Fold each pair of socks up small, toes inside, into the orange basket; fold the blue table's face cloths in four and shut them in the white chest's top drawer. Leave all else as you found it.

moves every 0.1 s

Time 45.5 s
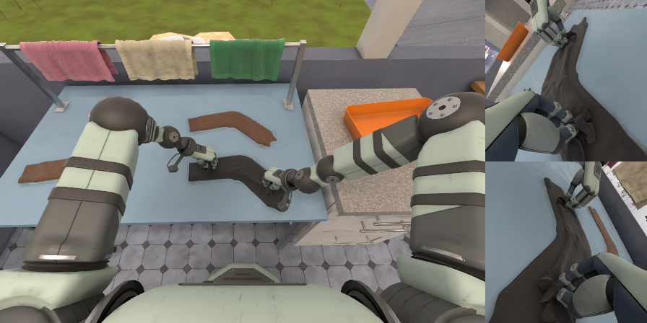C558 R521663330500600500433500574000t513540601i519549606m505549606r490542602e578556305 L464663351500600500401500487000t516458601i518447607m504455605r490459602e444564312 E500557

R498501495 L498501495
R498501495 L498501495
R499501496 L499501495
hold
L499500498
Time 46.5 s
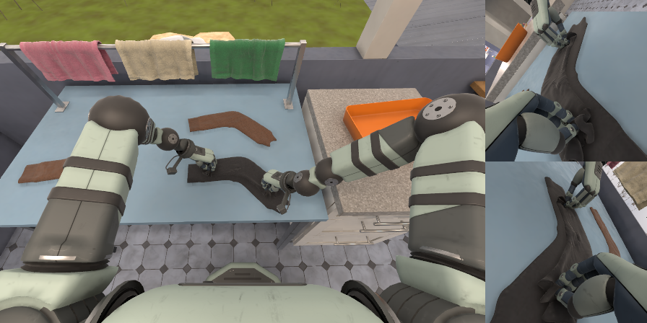C558 R520663328500600500433500574000t512540600i519550606m504550606r489546603e577557305 L463664350500600500401500487000t516458601i519447607m504454605r489455603e444563312 E500557

Rt500467504i499522500m499521500r500528500 Lt496534504i499481499m500474501r499473501
Rt501463504i499524500m500520500r501521499 Lt496539503i498479498m500476500r501475499
Rt500474501m500517499 Lt498535499i499481498m500479498r501484498
Rt500490500i499509499m500511499r500506499 Lt499524497m500485498
Ri500502500m500506500 Lt499515497i500498500m500495500
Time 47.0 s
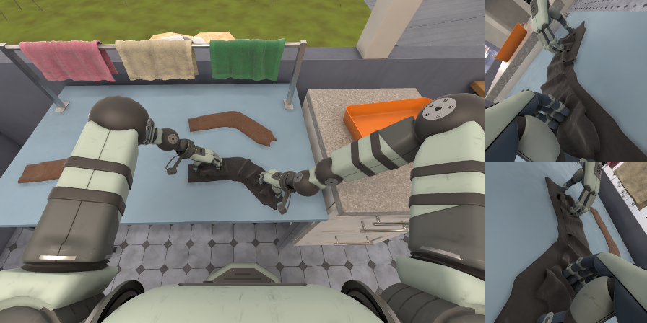C558 R520663328500600500433500574058t513504605i517575605m503575605r490572602e577557305 L463664349500600500401500487069t512504603i517424604m503422604r490426602e444563312 E500557

Ri500499500m500501500 Lt500499501i500504501m500501501r500501500
Rm500498500 Lt501480502i500512501m500507501r500504500
Rr500501500 L500500499t502464499i500518499m500510499r500505500
Lt500498500i501498500m500502500r500498500
R500500499 Lt500503500i501496500m500501500r500497500
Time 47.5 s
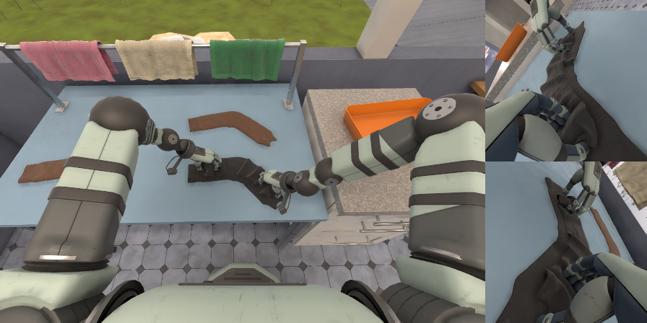C558 R520663328500600500433500574057t513505605i517574605m503574605r489574602e577557305 L463664349500600500401500487043t513487605i518434605m503429605r490428602e444564312 E500557

L500500499t500493499i500510499m500507500r500501500
Lt500502500i500498500m500501500r500502500
R500500499 Lt500507500i500491500m500496500r500498500
Li500485500m500492500
R500501499 Li500489500m500494501
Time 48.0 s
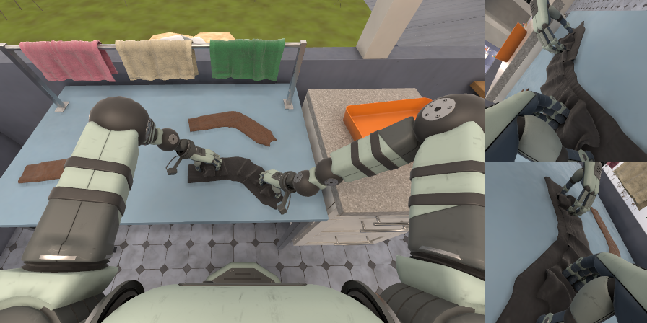C558 R520664328500600500433500574057t513505605i517574605m503574605r489574602e578557305 L463664349500600500401500487054t513493605i518426605m503426605r490426602e444564312 E500557

Lm500496501
Li500496499
Lt500501500i500499499m500499500
R501500498 L499500499
R502500497 L497500498i500504501
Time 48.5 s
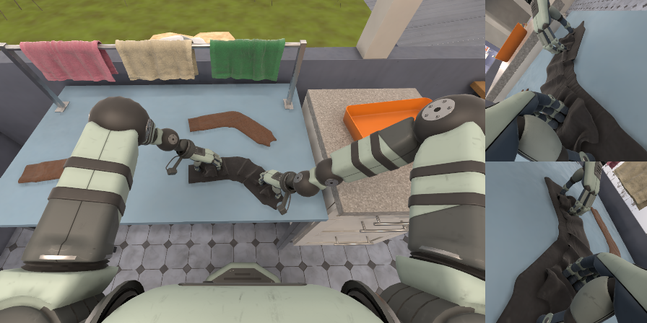C558 R520664328500600500433500574057t513505605i517574605m503574605r489574602e578558305 L463664349500600500401500487059t513495605i518422605m503424605r490426602e444564312 E500557

R503500497m500499501 L497499498i500504501m500501500
R502500497 L497499499
R502500497 L497500499i500502500m500502500
R502500496 L496500498
R503500496 L496500498m500502500
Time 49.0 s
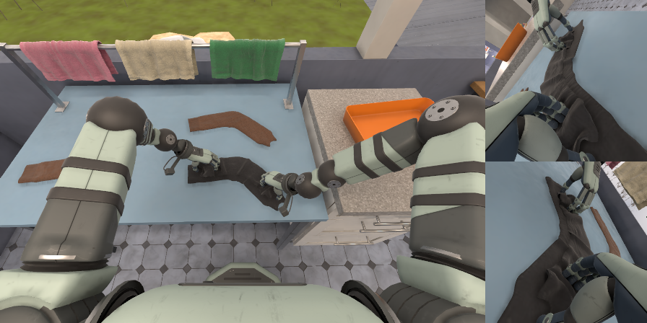C558 R521664327500600501433500574057t513505605i517574605m503574606r489574602e579558305 L461664349500600500401500487057t512495605i518426605m503425605r490426602e443564312 E500557

R503500496 L497500499i500501500
R502500497i501499500 L497500499
R502500497m500498500 L497499499
R502500497 L497500498m500502500
R502500497m500498499 L497500498m500502499
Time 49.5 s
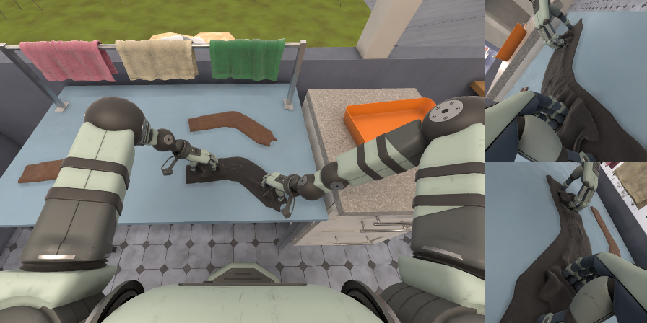C558 R523664326500600500433500574056t513505605i518573605m503574606r489574602e580557304 L459664349500600500401500487056t512495605i518426605m503426605r490426602e442564312 E500557

R502500497 L497500498
R502500497 L496499499i500501500
R502500497i499500500 L496499499
R502500496 L497500499
R502500496 L497500498m500500501
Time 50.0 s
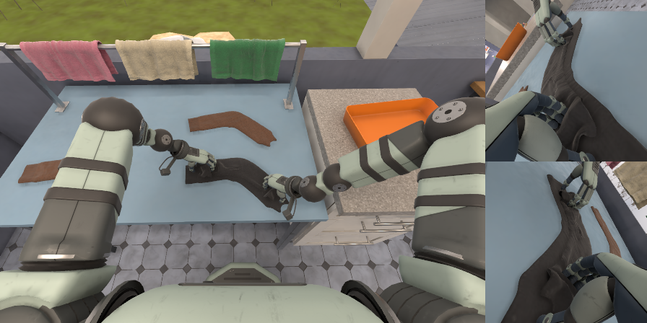C558 R524664324500600500433500574056t513505605i518574605m504573605r489574602e581558304 L458664349500600500401500487056t512495605i518426605m503427604r490426602e441564312 E500557

R502500497m499500500 L497500498
R502500497 L496500499
R502500497 L496500499
hold
Rm500499501
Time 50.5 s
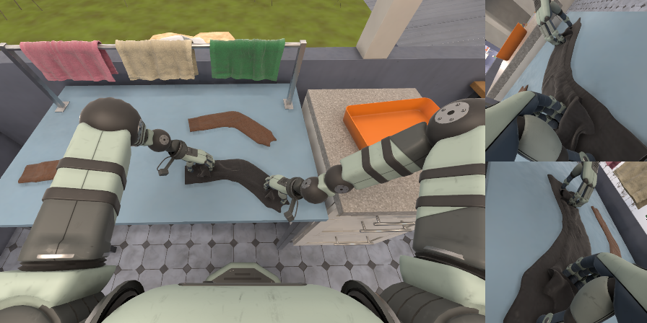C558 R524664324500600500433500574057t513505605i517574605m503574605r489574602e582558303 L456664349500600500401500487056t512495605i518426605m503426605r490426602e440564312 E500557

hold
Rm501499501 Li500501500
Rm501499500
hold
hold
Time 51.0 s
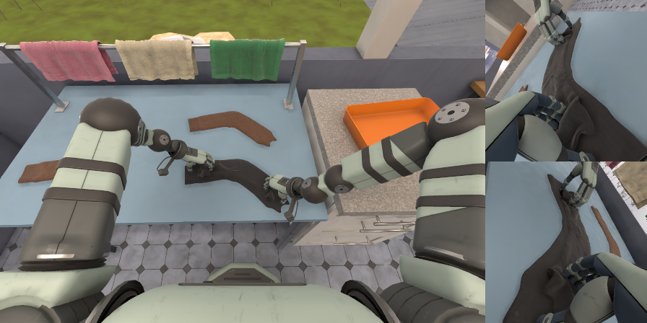C558 R524664324500600501433499574057t513505605i517574605m503574605r489574602e582558303 L456664349500600500401500487056t512495605i518426605m503426605r490426602e440564312 E500557

hold
hold
hold
R500501498
R500502498
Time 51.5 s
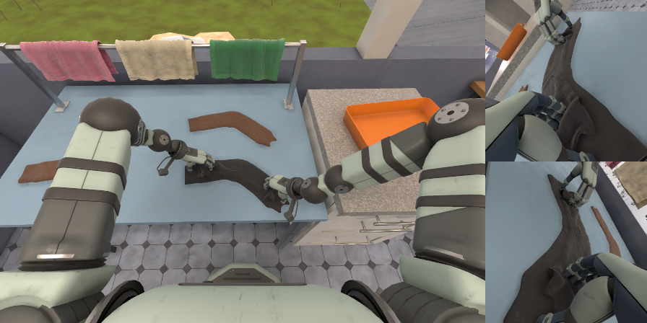C558 R524664323500600501433499574057t513505605i517574605m503574605r489574602e582558303 L456664349500600500401500487056t512495605i518427605m503426605r490426602e440564312 E500557

Ri501498500
R501502499
hold
Ri500499499
R500503498 Lm500502500
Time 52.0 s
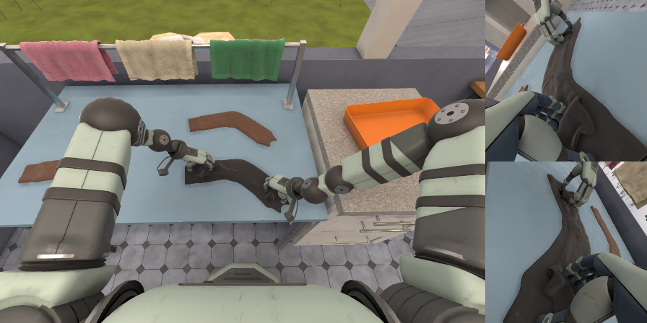C558 R524664324499600501433499574056t513505605i518573605m504573605r489574602e582558303 L456664349500600500401500487056t512495605i518427605m503426605r490426602e440564312 E500557

hold
hold
Ri499499501
Rt500501500i499495501m500497501r500497500
R500502499t500503500i500493501m500495501r500495500
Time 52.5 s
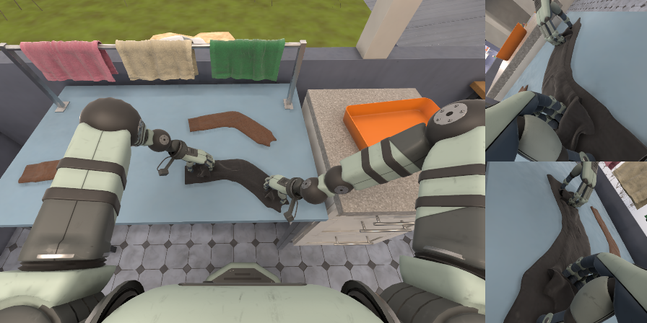C558 R524664324499600501433499574055t513505605i518572605m503573605r489573602e582558303 L456664349500600500401500487056t512495605i518427605m503426605r490426602e440564313 E500557

R499502500i500494500m500495500r500495500 Lm500502499
R499503500t500503500i500495500m500495500r500495500
R500503500t500503500i500495500m500495500r500495500
R500503499t500503499i500495500m500495500r500495500
R499503500t500503499i500495500m500495500r500495500
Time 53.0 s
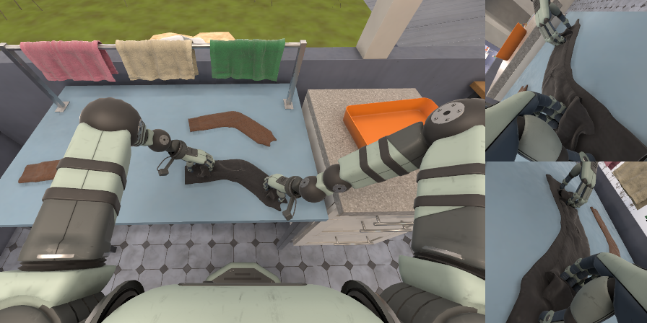C558 R523664325499600501433499574044t513510604i518566605m503567605r489565602e581558304 L456664349500600500401500487056t512495605i518427605m503427604r490426602e440564313 E500557

Rt500504500i500495500m500495500r500495500 Lm500500501
R500503500t500505500i500495500m500496500r500495500
R500503500t500505500i500495500m500496500r500495500
R499503500t500505500i500495500m500496500r500495500
Rt500504500i500495500m500496500r500495500
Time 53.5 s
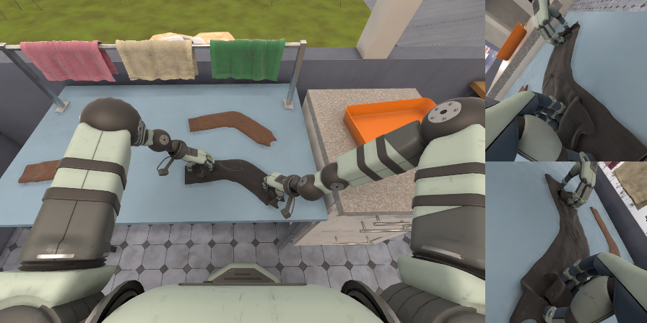C558 R522664326499600501433499574033t513516604i518561605m503561605r489557602e580558304 L456664349500600500401500487056t512495605i518427605m503427605r490426602e440564313 E500557

R500503499t500504500i500495500m500496501r500495500
R499503500t500504500i500495500m500496501r500495500
R499503500t500504500i500494500m500496500r500494500 Lm500499500
R500503499t500504500i500494500m500495500r500494500
R500503499t499505500i500494500m500495500r500494500
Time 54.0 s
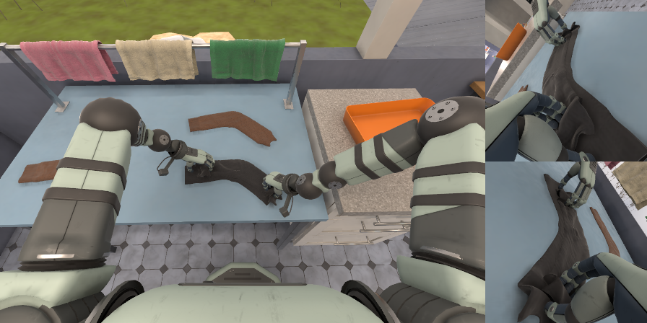C558 R521664327499600501433499574022t513521605i518555606m504555605r489549603e579558305 L456664349500600500401500487056t512495605i518426605m503427605r490426602e440564313 E500557

R500503500t499505500i500493500r500494500
R500503500t499505500i500493499m500495500r500494499
R500503499t500505500i500493499m500495500r500493499
R500503499t500506500i500493499m500495500r500494499
R499503500t500506500i500494500m500495500r500495500
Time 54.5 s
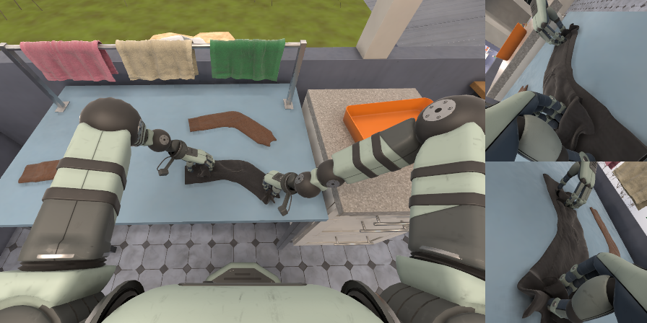C558 R521664328500600501433499574009t513526605i518547606m503548605r489541602e578558305 L456664349500600500401500487056t512495605i518426605m503426605r490426602e440564312 E500557

Rt500507499i500494499m500495500
Rt500508499i500494499m500495500
Rt500504499i500493498m500495500
Ri499498500m500495500
R501503498t500511498i499496499m500498499
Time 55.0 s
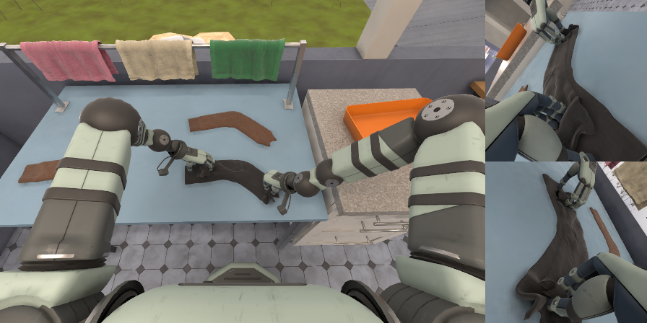C558 R520664328500600501433499574005t513526606i518543606m503544606r489539603e578558305 L456664349500600500401500487056t512495605i518427605m503426605r490426602e440564313 E500557

Rt502526491i498488495m500495497
Rt504538481i498480490m501490494
Rt506542475i498476487m501488493
Rr501498499
hold
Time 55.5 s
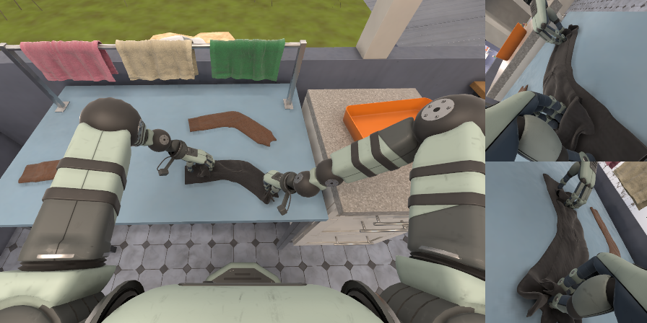C558 R520664328500600501433499574002t513529605i518543606m505544605r489541603e578558306 L456664349500600500401500487056t512495605i518427605m503426605r490426602e440564313 E500557

hold
L497498498
L493496498
L490496498i500500501
L489498498i500499500
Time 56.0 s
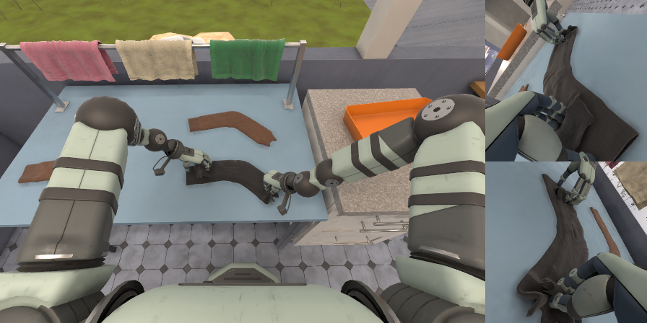C558 R520664328500600501433499574002t513529605i518543606m505544605r489541603e578558305 L453663348500600500401500487056t512495605i518426606m503426605r490426602e438564312 E500557

L488499497
L486500497
L485500498
L483500499i500501500
L483500498i500501500
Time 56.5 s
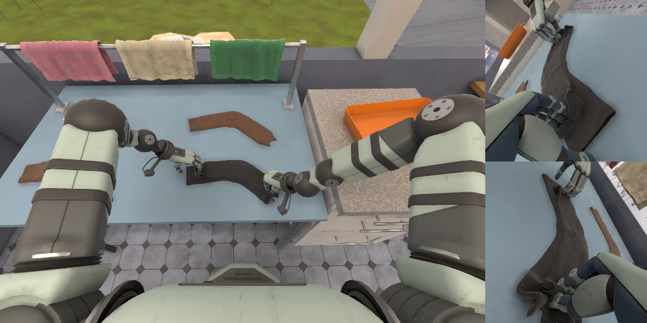C558 R520664328500600501433499574002t513529605i518543606m505544605r489541603e578558305 L445663348500600500401500487057t512495605i518426605m503426605r490426602e433565312 E500557

L483500497
L482499497m500501500
L481498497
L482497497
L485496497
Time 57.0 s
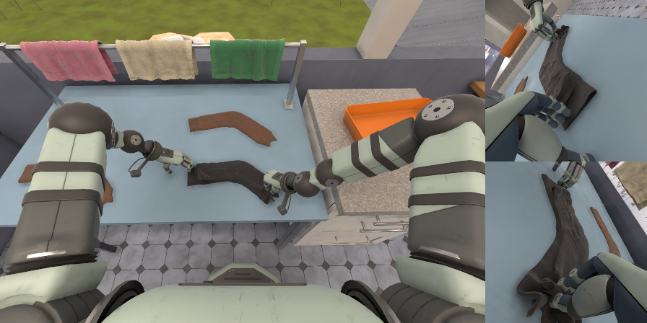C558 R520664328500600501433499574002t513529605i518543606m505544605r489541603e578558305 L436663347500600500401500487056t512495605i518426605m503426605r490426602e427566311 E500557

L487494498
L488491499
L489489499
L490488498
L492486498
